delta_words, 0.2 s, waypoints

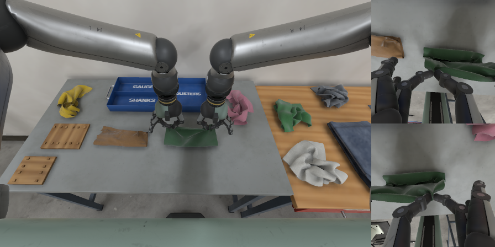R 97 519 353, 1 100 -1, 100 -1 -3, 0, tips 0 -11 143, 23 86 142, 0 7 144, -23 78 145. L -59 519 358, 0 100 -1, 100 0 -2, 0, tips 0 11 144, 23 -78 145, 0 -6 143, -23 -77 145. Base. Head 0 54. Camera 666, 0 81 58, 100 0 0

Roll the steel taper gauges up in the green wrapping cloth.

R right 3 down 18 away 49 ccw 3 tipleft 1 close 1t500511496i500503498m500484492r500500500 L right 2 down 19 away 48 tipaway 0t500489495i500500500m500514493r500500500 B500500500 E499500
